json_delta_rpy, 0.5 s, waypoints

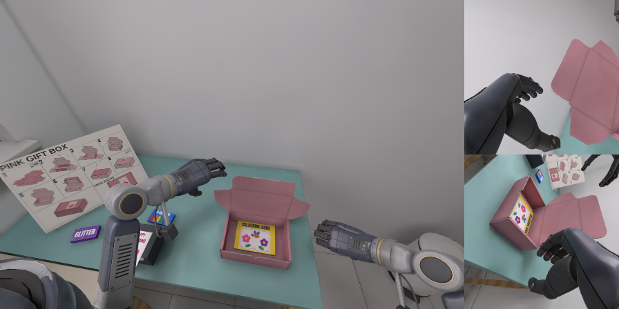R 402 -236 882, 50 0 -87, 15 98 9, 40, tips 15 20 125, 21 74 125, 4 74 125, -12 75 122, -28 77 109. L 460 140 1015, 56 -18 -81, -51 69 -51, 82, tips 15 2 124, 21 -95 126, 4 -95 125, -12 -96 121, -27 -93 108. Base. Camera 115 14 1447, 74 13 -66, 17 -99 0

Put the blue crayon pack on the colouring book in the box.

{"right": {"position": {"x": -0.1, "y": 0.2, "z": 0.2}, "grip": 0.42, "thumb": {"thumb_x": 0.2, "thumb_y": 0.5, "thumb_z": 0.4}, "index": {"index_x": 0.0, "index_y": 0.8, "index_z": -0.1}, "ring": {"ring_x": -0.4, "ring_y": 0.1, "ring_z": -0.1}, "little": {"little_x": -0.3, "little_y": 0.7, "little_z": 0.0}}, "left": {"position": {"x": -82.6, "y": 66.3, "z": -126.3}, "rotation": {"roll": 18.1, "pitch": 19.9, "yaw": -15.7}, "thumb": {"thumb_x": -0.1, "thumb_y": 0.3, "thumb_z": 0.6}, "index": {"index_x": 0.0, "index_y": -0.2, "index_z": 0.0}, "middle": {"middle_x": 0.0, "middle_y": -0.1, "middle_z": 0.0}, "little": {"little_x": -0.8, "little_y": -3.0, "little_z": -1.7}}, "base": {"forward": -0.2, "left": 0.0, "turn_left": 0.0}}
